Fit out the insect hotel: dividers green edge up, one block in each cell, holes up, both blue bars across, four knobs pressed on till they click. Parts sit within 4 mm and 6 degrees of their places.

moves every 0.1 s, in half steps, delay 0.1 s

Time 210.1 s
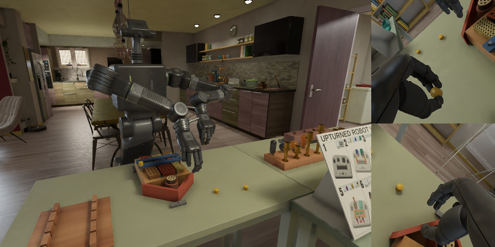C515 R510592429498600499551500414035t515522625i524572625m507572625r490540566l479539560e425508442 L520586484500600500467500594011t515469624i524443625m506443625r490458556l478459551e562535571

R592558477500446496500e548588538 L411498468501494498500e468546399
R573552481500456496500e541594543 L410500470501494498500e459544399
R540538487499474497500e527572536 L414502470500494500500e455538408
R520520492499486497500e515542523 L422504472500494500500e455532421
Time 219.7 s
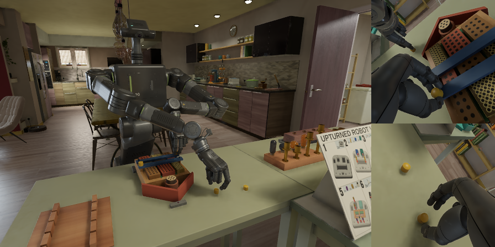C515 R530606424500600499580500441035t515522625i524572625m507572625r490540566l479539560e437530453 L489593473497600501460498591012t515470624i524443626m506442626r490460564l479460558e546554538

Lt500493498m500506497r500500497
R497498501t500505500i500498500m500497500 Lt500494499i499504499m500505498r500500498
R497504501t500507500i500496500m500495500 Lt500498500i499501500m500502500r500500501l500500501
R497510501i500496500m500495500 L497498501t500501500i500499500m500499500
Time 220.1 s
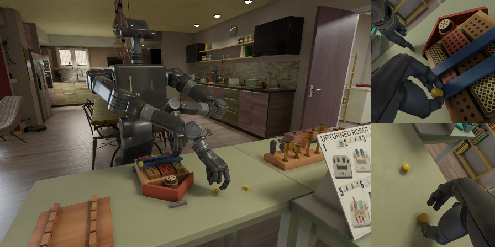C515 R530606423500600499580500441031t515524625i524570625m507570625r490540566l479539560e437530453 L489593473497600501460498591012t515470624i524443626m506442626r490460562l479460556e546554538

R496518503t500506500i500496500m500495500e502524510 Lt500501500i500499500m500499500
R497522501t500505500i500496500m500495500e500530513 Lt500502500i500498500m500498500
R496522500t500504500i500496500m500494500e503526513 Lt500503500i500497500m500497500
R497516501t500505500i500496500m500494500e502518510 Lt500505499i500493499m500493499r500500501l500500501
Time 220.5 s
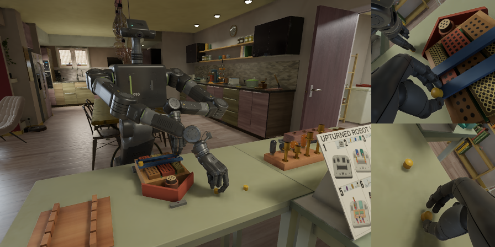C515 R530610424500600499580500441018t515531625i524565625m507563626r490540566l479539560e437534455 L488593473497600501460498591016t515472625i524441626m506440627r490460563l478460557e546554538

Rt500505500i500496500m500494500 Lt500503500i500492499m500493499r500500502
Rt500500499i500495500m500499500 Lt501500500i500494500l500500501
Rt500504499i500499500m500498499 Lt500498500i500498500m500499499r500500502l500500501
Rt501509497i499498499m500496498r500500498l500500498
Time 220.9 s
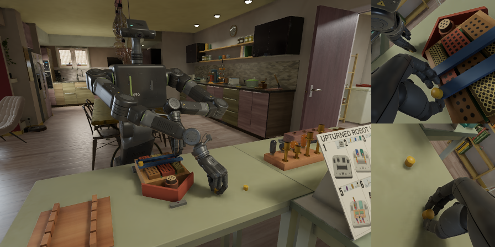C515 R530612424500600499580500441013t515532625i524562626m507560626r490540566l479539560e438537456 L488593473497600501460498591027t515475624i524433626m506433626r490460565l478460558e546554538

Rt502514496i499497498m499495497r500500497l500500497
Ri499495498r500500497 Ll501501501
Ri499494498m499494497r500500497l501500497
Rt501510497i499493498m500495498r500500497
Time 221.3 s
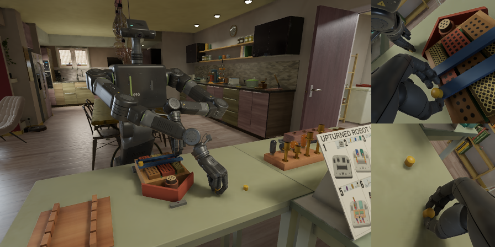C515 R530612424500600499580500441010t515536624i524563625m506558625r490540563l479539557e438537456 L488593473497600501460498591025t515473624i524434625m506434625r490460566l479461559e546554538

Rr500500497l501501498 Lt500503500i500496500m500496500
Rr500500497l500500498 L497488501t500505500i500494500m500494500
L499478502i500495500
R497498501m500496499r500501497l500500498 L505464498
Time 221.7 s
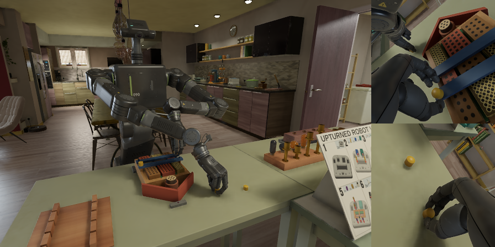C515 R530612424500600499580500441010t515535624i524563625m506558625r490540559l479539554e438537456 L489591473497600501460498591033t515477624i524429625m506429625r490460566l479461560e546553538

L518460491498498499500
L539470480
Rt500510497r499501499l500501499 L562486471500496500500
L582494461500494500500
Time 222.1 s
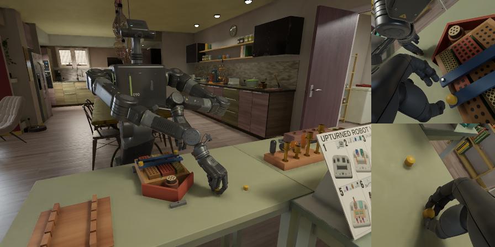C515 R530612424500600499580500441010t515535624i524563625m506558625r490541557l479540552e438537456 L494585470497600500459498591035t515478624i524428625m506428625r490460566l479461560e549550538

L594496456501494498500e529468530
Rr500502499l500501499 L602498453499494497500e527468527
L602498453499494497500e521474522
L602498453499494497500e514480516
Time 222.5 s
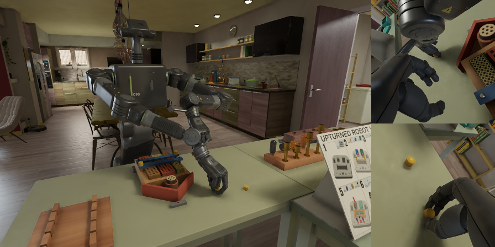C515 R530612424500600499580500441010t515535624i524563625m506558625r490543556l478541551e438536456 L515585461498600501455498589035t515478624i524428625m506428625r490460566l479461560e554544544

L598496453498494499500e510482507
L600498452498494499500e508484502
L602498453499494497500
L599498454499494497500
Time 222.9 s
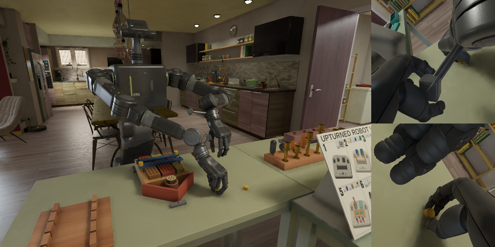C515 R530612424500600499580500441010t515535624i524562625m506558625r490543556l478541551e438537456 L536585451498600501451498587035t515478624i524428625m506428625r490460566l479461560e557540545

L600504452499494497500
L598510453499494497500
L597514455497494496500
L582516461
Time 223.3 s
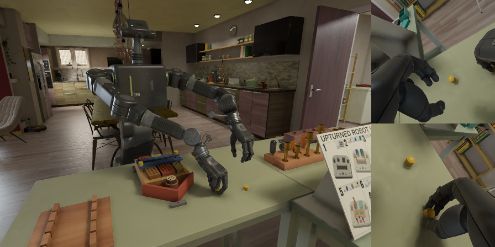C515 R530612424500600499580500441010t515535624i524562625m506558625r490543556l478541551e438537456 L558587441499600501447499585035t515478624i524428625m506428625r490460566l479461560e556538541

L564516470499496497500
L537510480
L516504490
L504500497
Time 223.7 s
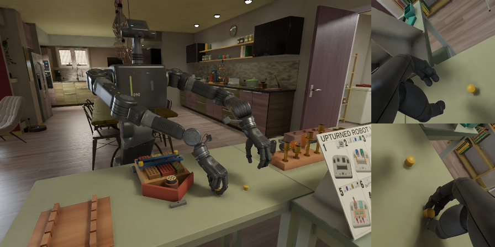C515 R530612423500600499580500441010t515535624i524562625m506558625r490543556l478541551e437537455 L570590435500600500446500584035t515478624i524428625m506428625r490460566l479461560e553538535

hold
L497498501
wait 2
R497494501
R495488502e496504498
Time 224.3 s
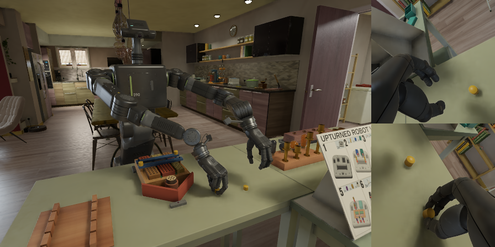C515 R530612423500600499580500441010t515535624i524562625m506558625r490543556l478541551e437536455 L571590435500600500446500584035t515478624i524428625m506428625r490460566l479461560e553538535

R489474504e484502487
R483462507e471498477
R470446512e454490461
R453434517500498500500e438478451
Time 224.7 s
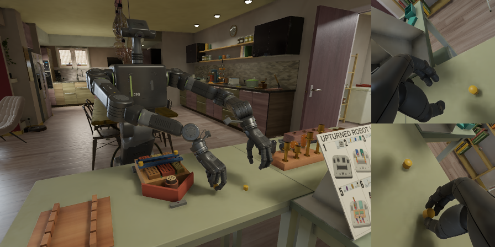C515 R528606424500600499580500441010t515535624i524562625m506558625r490543556l478541551e434536453 L571590435500600500446500584035t515478624i524428625m506428625r490460566l479461560e553538535

R435426523500496500500
R422428530500494500500
R415434536502494501500
R412440536502494501500t501510497i498492498
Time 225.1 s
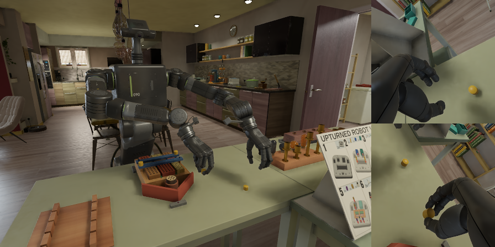C515 R515592429500600498582499443010t515535624i524562625m506558625r490543556l478541551e418530441 L571590435500600500446500584035t515478624i524428625m506428625r490460566l479461560e553538535

R410454537502494501500
R410470537502492501500
R410486537
R409494535501494503500
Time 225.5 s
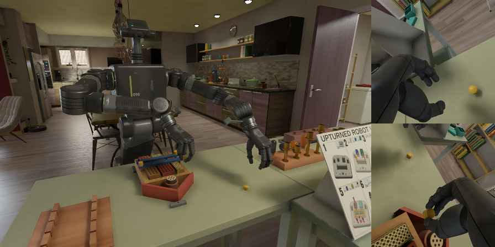C515 R497584437501600499585499447010t515535624i523562625m506558625r490543556l478541551e400525435 L571590435500600500446500584035t515478624i524428625m506428625r490460566l479461560e553538535

R410498536501494503500
R410500536502494501500
R410500537502494501500
R410502536502492501500
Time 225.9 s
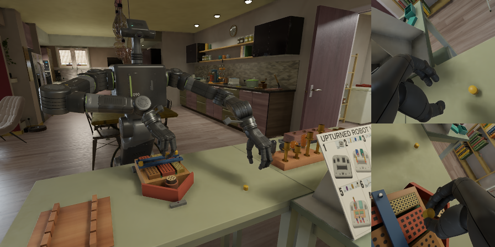C515 R478583444501600499587499450010t515535624i523562625m506558625r490543556l478541551e384524434 L571590435500600500446500584035t515478624i524428625m506428625r490460566l479461560e553538535

R413504535
R412506536502494501500
R418510535500494500500
R424512531499494502500
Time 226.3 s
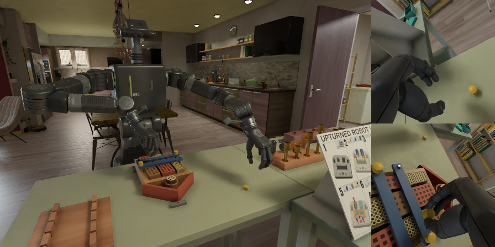C515 R461584451501600499589499454010t515535624i523562625m506558625r490543556l478541551e366524436 L571590435500600500446500584035t515478624i524428625m506428625r490460566l479461560e553538535

R440514526
R457510519502496501500
R474508512
R486504506
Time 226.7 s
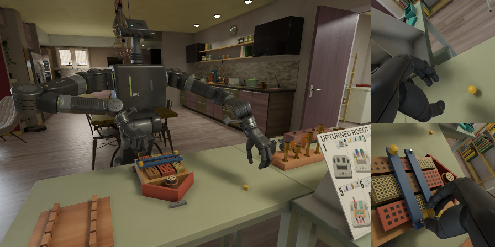C515 R449587455500600499590499457010t515535624i523562625m506558625r490543556l478541551e354525441 L571590435500600500446500584035t515478624i524428625m506428625r490460566l479461560e553538535

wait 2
R499498502
hold
R499498502498500499500
R498502504494500499500
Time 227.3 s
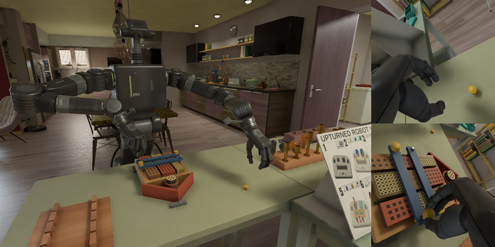C515 R448588456500600500590500457010t515535624i523562625m506558625r490543556l478541551e352525442 L571590435500600500446500584035t515478624i524428625m506428625r490460566l479461560e553538534

R496506503492500498500
R494506504490500497500
R494506504490500497500
R496506503
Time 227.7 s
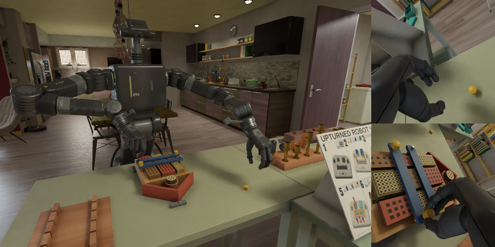C515 R448589456501600495590497457010t515535624i523562625m506558625r490543556l478541551e351526442 L571590435500600500446500584035t515478624i524428625m506428625r490460566l479461560e553538535

R499508502
R499508502
R499508502
R499508502
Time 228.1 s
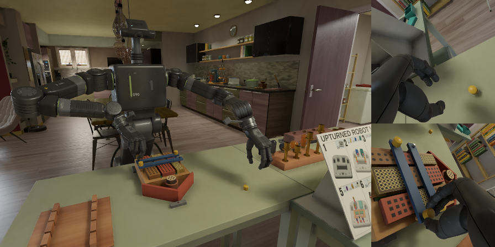C515 R447591456502600492590495457010t515535624i523562625m506558625r490543556l478541551e351528443 L571590435500600500446500584035t515478624i524428625m506428625r490460566l479461560e553538535

R499508502
R499506502
hold
hold
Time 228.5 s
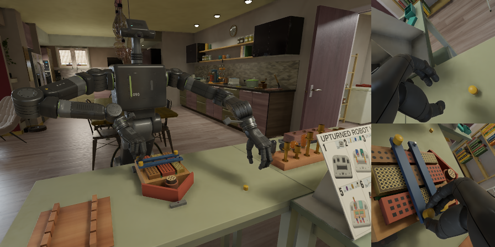C515 R447592456502600492590495457010t515535624i523562625m506558625r490543556l478541551e351529443 L571590435500600500446500584035t515478624i524428625m506428625r490460566l479461560e553538535

hold
Rt500505499i500496499m500498499
R497500501t500499500i500499500m500499500
Ri500501500m500501500
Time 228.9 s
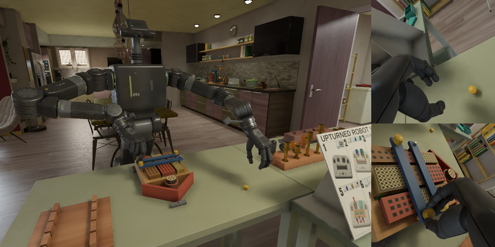C515 R447592456502600492590495457010t514535624i523562625m506558625r490543556l478541551e351529443 L571590435500600500446500584035t515478624i524428625m506428625r490460566l479461560e553538535

Rt500499500i499502500m500502500
R498496504t500498500i499502500m500502500
R498492504t500497500i500502500m500503500
R499482502t500492500i500507500m500510500r500498504l500499503
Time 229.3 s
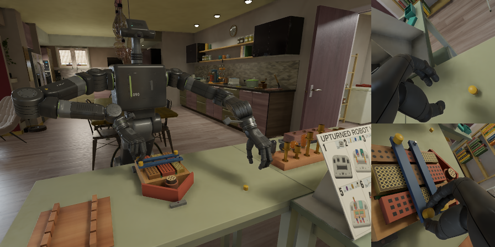C515 R447593456502600492590495457015t515533624i523565626m506561626r490543556l478541551e351529443 L571590435500600500446500584035t515478624i524428625m506428625r490460566l479461560e553538535

R502476501m500510499
R507476499502500501500i500503500m500506500r500498507l501498506
R514482494504500500500i501499500m500501500
R523488489508500502500i501498499m500499500r500500504l500500503
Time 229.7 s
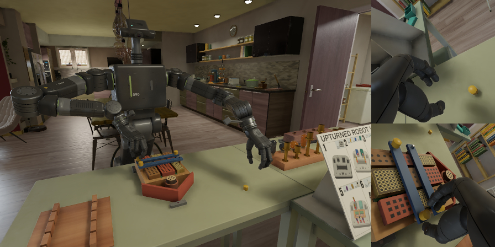C515 R448589456502600493590495457030t514526624i523571626m506570625r490541560l478540555e351527442 L571590435501600500446500584035t515478624i524428625m506428625r490460566l479461560e553538535

R528494489510500503500i500498500r500500502l500500502
R521500493i500499500r500500502
R512504495504500502500
R504506500r500500501l501500501
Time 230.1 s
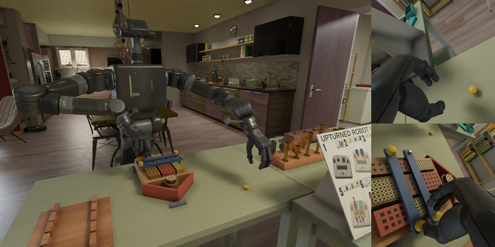C515 R453588454500600498590499457029t514525624i524569626m506569625r490541565l478539558e356526440 L571590435500600500446500584035t515478624i524428625m506428625r490460566l479461560e553538534

R501508503
R499514502t501500500
R497520501
R497526501
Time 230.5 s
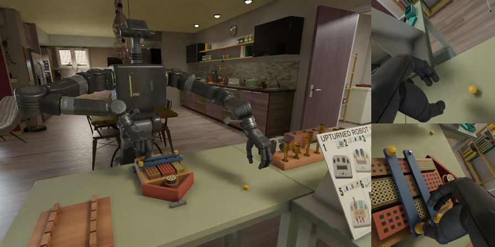C515 R453589454500600499590500457029t514525624i524569626m506569625r490541566l479539559e357526440 L570590435501600500446500584035t515478624i524428625m506428625r490460566l479461560e553538535

R496528500t502501500
R496532500t503501501
hold
R494532499t504502501
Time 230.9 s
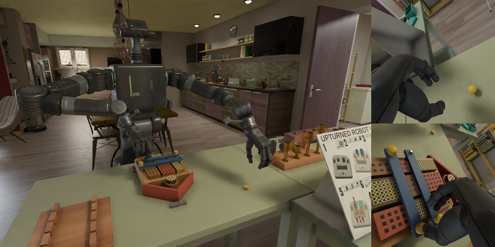C515 R454589454499600499590500457031t513524623i524569626m506569625r490541566l479539559e358526440 L570590435501600500446500584035t515478624i524428625m506428625r490460566l479461560e553538534

hold
Rt505502501
Rt505502502
hold
R496524500t505502502
R496514500t505502501
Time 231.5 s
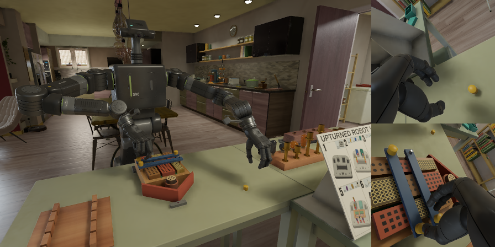C515 R454589454499600499590501457030t514524624i524569626m506569625r490541566l479539559e358526439 L570590435501600500446500584035t515478624i524428625m506428625r490460566l479461560e553538534

R496504500t505502501
R495496502t505501500
R490492506496502496500
R483492512492500494500
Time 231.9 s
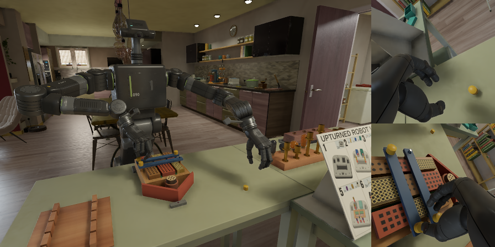C515 R453589453498600500590501457028t517526625i524569626m506569625r490541566l479539559e357526440 L571591435500600500446500584035t515478624i524428625m506428625r490460566l479461560e553538534

R473494513491500495500t497499499
R470502514491500495500e473502513
R478512512493500496500e482504509
R487518507t498499500
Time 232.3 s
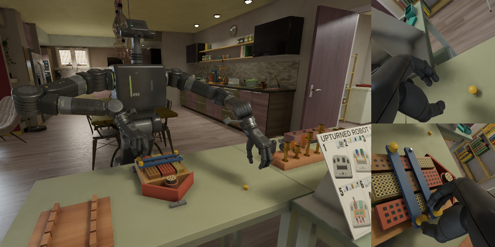C515 R449588455502600494590496457028t517526625i524569626m506569625r490541566l479539559e352526442 L571590435501600500446500584035t515478624i524428625m506428625r490460566l479461560e553538535

R495520502497500501500
R497518501
hold
hold
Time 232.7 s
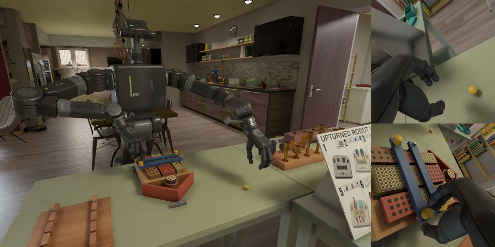C515 R447592456502600492590495457029t515525624i524569626m506569625r490541566l479539559e351528443 L571590435500600500446500584035t515478624i524428625m506428625r490460566l479461560e553538534

R501498503
hold
Rt500503500i500496500m500498500
R499500502t500505500i500494500m500495500
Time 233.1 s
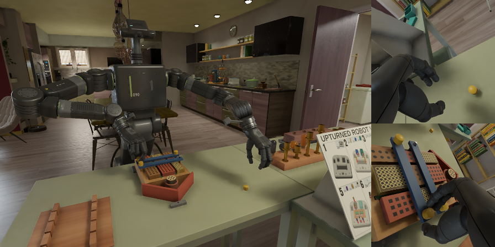C515 R447592456502600492590495457029t515525624i524569626m506569625r490541566l479539559e351529443 L571590435500600500446500584035t515478624i524428625m506428625r490460566l479461560e553538535

Rt500505500i500494500
R499500502t500505500i500494500m500495500
Rt500504500i500499500m500495500
R497500501t500505500m500495500
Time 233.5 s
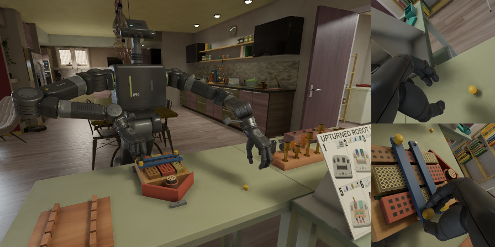C515 R447593456502600492590495457017t515531625i524563626m506563625r490541566l479539559e352529443 L571590435500600500446500584035t515478624i524428625m506428625r490460566l479461560e553538535

Rt500505500m500495500
R497498501t500505500m500498500
R499496502t500501499i499496499
R499494502t500505498i499493498m500497498r500500499l500500499
